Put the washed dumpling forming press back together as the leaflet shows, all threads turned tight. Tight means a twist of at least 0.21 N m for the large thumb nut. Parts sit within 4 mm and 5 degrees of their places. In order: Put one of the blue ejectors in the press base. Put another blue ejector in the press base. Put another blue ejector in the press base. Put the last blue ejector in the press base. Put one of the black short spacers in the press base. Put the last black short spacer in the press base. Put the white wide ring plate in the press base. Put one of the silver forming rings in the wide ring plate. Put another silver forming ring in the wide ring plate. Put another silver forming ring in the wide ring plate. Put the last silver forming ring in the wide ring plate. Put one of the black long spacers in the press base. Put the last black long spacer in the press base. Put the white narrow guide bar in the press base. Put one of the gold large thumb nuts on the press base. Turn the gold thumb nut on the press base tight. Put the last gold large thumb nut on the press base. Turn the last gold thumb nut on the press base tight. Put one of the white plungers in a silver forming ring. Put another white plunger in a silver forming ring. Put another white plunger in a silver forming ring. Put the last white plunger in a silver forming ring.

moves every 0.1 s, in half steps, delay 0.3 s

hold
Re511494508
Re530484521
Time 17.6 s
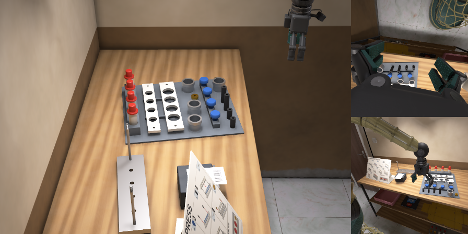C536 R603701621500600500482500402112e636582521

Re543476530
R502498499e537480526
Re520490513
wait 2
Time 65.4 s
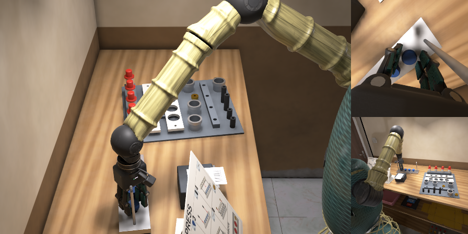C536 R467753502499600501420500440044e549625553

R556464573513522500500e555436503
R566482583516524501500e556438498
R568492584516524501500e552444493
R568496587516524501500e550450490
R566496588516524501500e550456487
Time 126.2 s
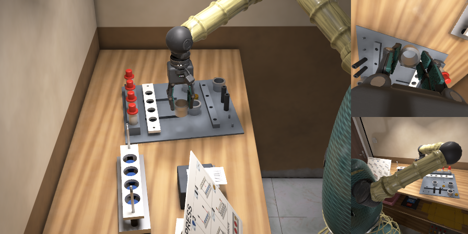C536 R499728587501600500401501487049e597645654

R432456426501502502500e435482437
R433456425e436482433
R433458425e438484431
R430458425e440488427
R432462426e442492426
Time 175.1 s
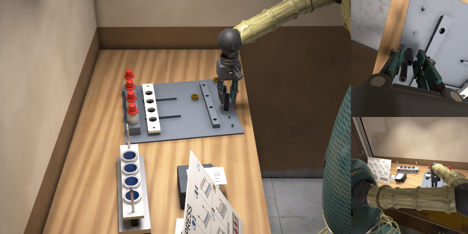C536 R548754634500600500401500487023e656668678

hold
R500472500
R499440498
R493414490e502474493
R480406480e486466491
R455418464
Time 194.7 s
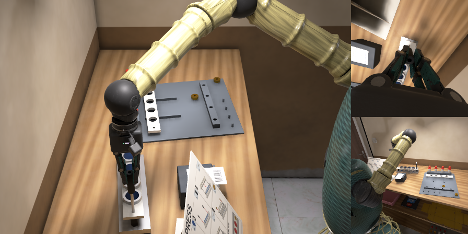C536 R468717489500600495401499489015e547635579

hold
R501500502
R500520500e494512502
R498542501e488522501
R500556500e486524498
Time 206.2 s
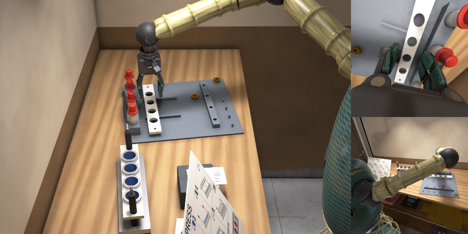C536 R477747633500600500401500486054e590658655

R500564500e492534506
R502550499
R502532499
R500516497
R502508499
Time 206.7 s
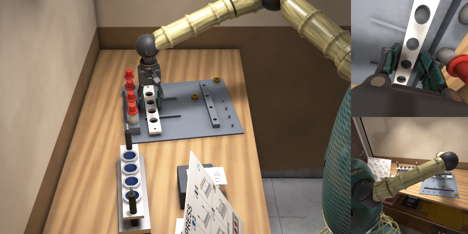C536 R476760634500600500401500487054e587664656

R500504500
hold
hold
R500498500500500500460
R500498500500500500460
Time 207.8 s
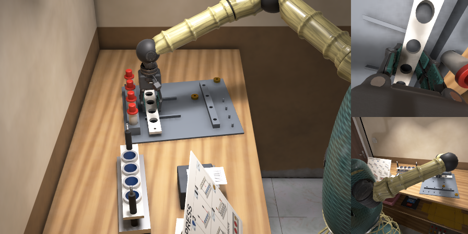C536 R477763634500600500401500487044e587665656

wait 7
R500472500
R500442497e513476500
R502414486e513466498
R504406469e512458493
R507418440e504456485
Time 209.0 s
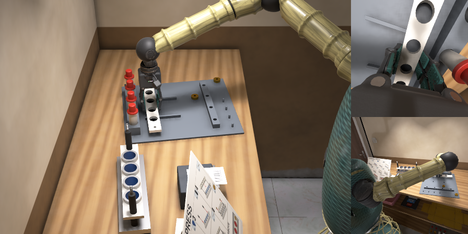C536 R477755634500600499401500487044e588663656

R509440413e494460479
R510458400502500499500e486464475
R510464394e482466473
R514470392e481470472
R512470393e479470468
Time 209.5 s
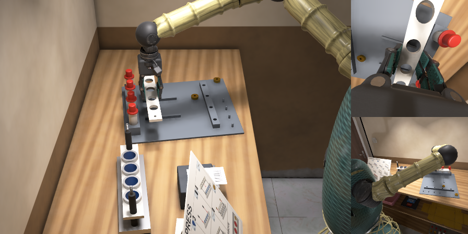C536 R478738617500600500401500487044e589652652

R513470395e476470465
R512470393e475470464
R510470394e473472461
R510470394499502498500e472472456
R512470396e473470455
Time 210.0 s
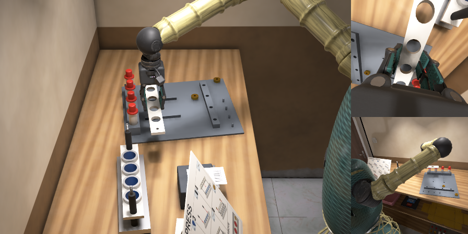C536 R481729585500600500401500487044e583643643

R513470395500500500500e472470453
R513468395e473472451
R512470396e470474447
R512470396e471474445
R512472396e471474442
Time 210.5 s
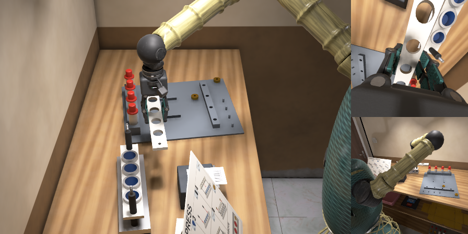C536 R484721556500600501401500488044e575635630

R513472395e471476439
R510470394500502500500e472476436
R510474394e472478433
R512484400e473484435
R509512426
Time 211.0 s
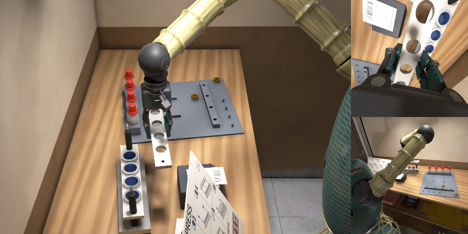C536 R487714530500600501401500489044e567627613

R506538458
R502542486
R500528497
R500512500e494512505
R500506500e495510506
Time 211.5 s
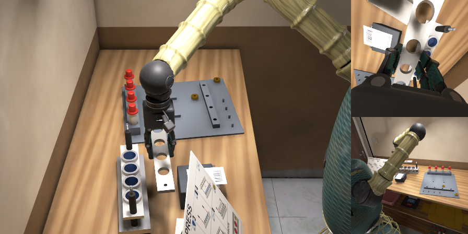C536 R488719513500600501401500489044e561626601

Re498504504
hold
hold
R479500508
R454500519
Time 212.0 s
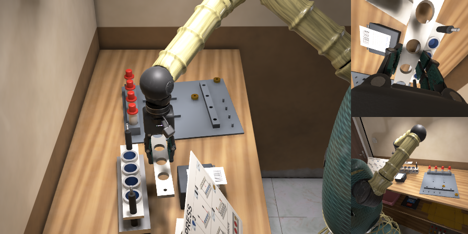C536 R488720513500600500401500489044e560628602

R430502530499500498500e482528499
R417500536e476536498
R421500535e476532495
R436502528500500503500e482522493
R458508517e488516494
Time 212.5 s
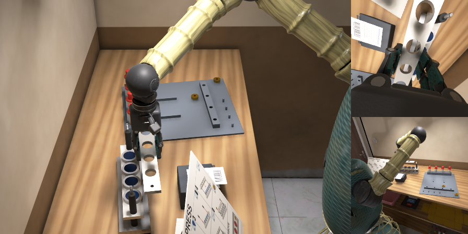C536 R472721520501600500401501489044e556634601

R479512508e492512496
R494514502e494508499
R500516500
R502518499
R502518499
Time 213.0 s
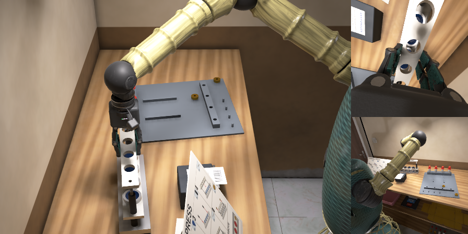C536 R464723524500600500401500489044e552638600

R499510498
R500502500
hold
hold
R500506500
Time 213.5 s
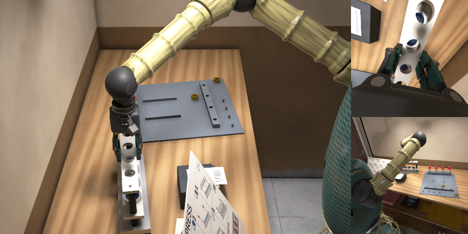C536 R465727524500600500401500489044e552639600

R500514500
R500518500
R500514500
R499512498e495512504
R499516498
hold
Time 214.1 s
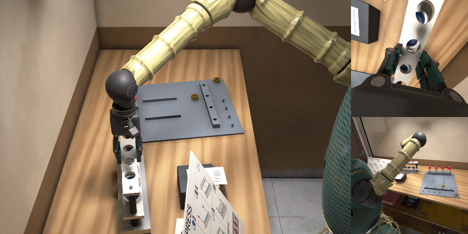C536 R465730524500600499401500489044e551640600

hold
R496510498
R494506499
R500504500
R507504500
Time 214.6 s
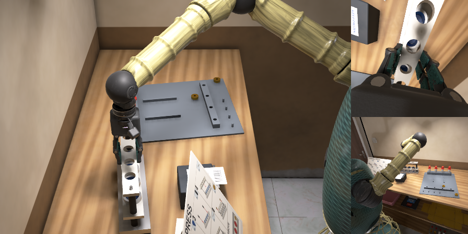C536 R465730524500600500401500489044e551641600

R505504496
R498500494
R497498500
R496500505
R498504504
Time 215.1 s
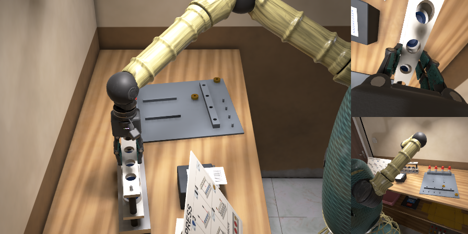C536 R465731524500600500401500489044e551641600

R499508498
R500508497
hold
hold
hold
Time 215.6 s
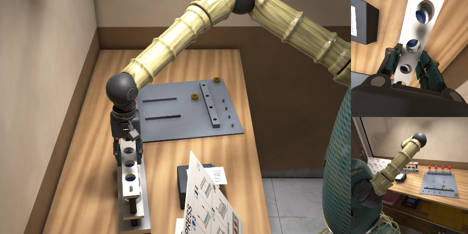C536 R465732524500600500401500489044e551641600

R500502500
R499506498
R499506498
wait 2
R500506500500500500510
R500506500500500500507e497508502
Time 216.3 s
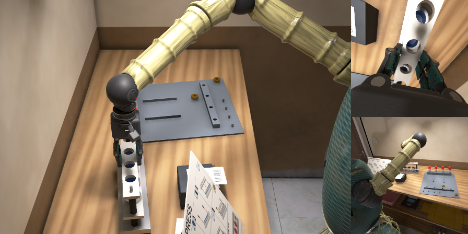C536 R465732524500600500401500489044e550641600

Re497508502
hold
R502484499
R502458499
R504434512500496500500e517474510
R513422533500490500500e530474530
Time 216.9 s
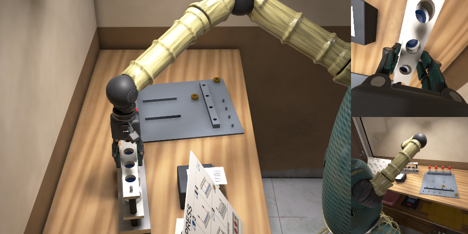C536 R465732524500600500401500489051e551642600

R525442559500482500493e539480551
R534480582500472500500e543498573
R540510595500464500500e545512586
R540522600500464497500e545520586
R540522600500466497500e548522584
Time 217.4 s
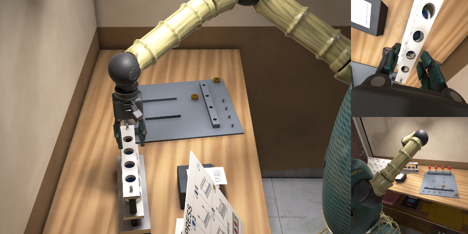C536 R470718536499600500403499475044e560636611

R541522597500466500500e553522580
R540522595500466500500e555524576
R540522595502466499500e555526573
R539524598502466499500e559528571
R539524598500464500500e562528569
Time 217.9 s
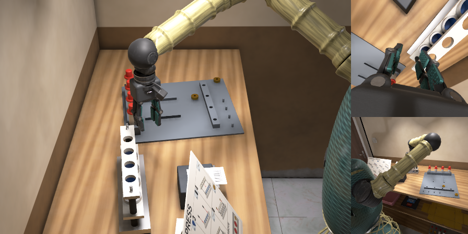C536 R481724563500600499417499444044e574642634

R542522599500464500500e564530565
R541522597502466499500e565528559
R541522597502466499500e565532556
R538522597500466500500e564532552
R540522595500466500500e566530548
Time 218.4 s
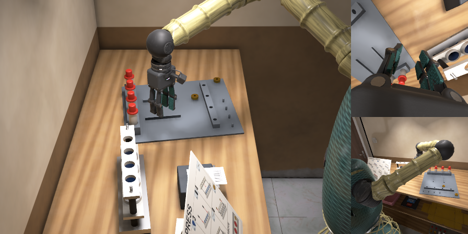C536 R493731590500600499440499420044e592650653

R541522597502466499500e567532545
R541522597502466499500e570532543
R538524597500466500500e569532538
R539524598500466500500e565532533
R540522595503466500500e566530531
